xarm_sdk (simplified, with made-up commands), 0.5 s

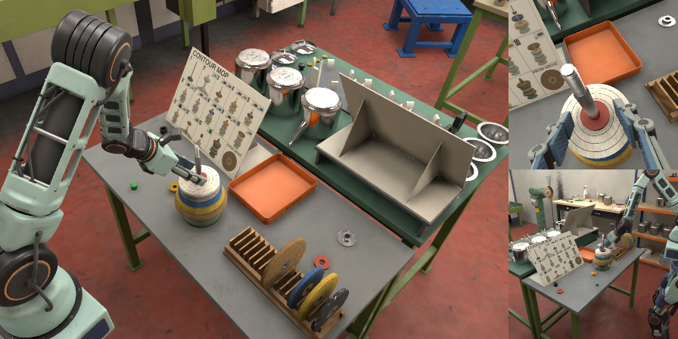R 533 95 192, 60 -21 -77, -33 -95 0, 61. Base. Camera -34 -514 1046, 57 40 -71, 61 -79 4
arm.set_servo_cartesian([533.2, 95.4, 191.7, 179.9, -39.6, -18.9])
arm.set_gripper_position(377)
base.move(0.0, 0.0, 0.0)

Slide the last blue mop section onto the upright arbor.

arm.set_servo_cartesian([478.8, 44.8, 230.5, 175.9, -30.3, -15.5])
arm.set_gripper_position(137)
base.move(0.1, 0.1, 0.0)
